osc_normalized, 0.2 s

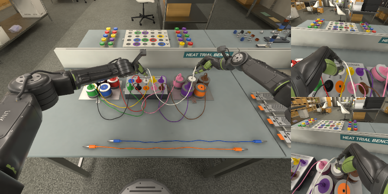R 685 -286 125, 9 61 -79, 99 -10 3, 3, tips 14 32 125, 17 56 126, 7 45 63, -10 43 56, -22 42 50. L 678 0 112, 21 -59 -78, -94 -34 0, 2, tips 14 -34 125, 16 -58 126, 7 -45 63, -10 -43 56, -22 -42 51. Base. Head 0 50. Camera 102 -2 591, 64 0 -77, 0 -100 0

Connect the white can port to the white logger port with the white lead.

[-0.004, -0.001, -0.032, 0.000, 0.000, 0.000, 1.00, 0.000, 0.000, 0.000, 0.000, 0.000, 0.000, 0.000, 0.000, 0.000, 0.000, 0.000, 0.000, 0.000, 0.000, 0.000, 0.004, 0.002, -0.028, 0.000, 0.000, 0.000, 1.00, 0.000, 0.000, 0.000, 0.000, 0.000, 0.000, 0.000, 0.000, 0.000, 0.000, 0.000, 0.000, 0.000, 0.000, 0.000, 0.000, 0.000, 0.000, 0.000, 0.000]
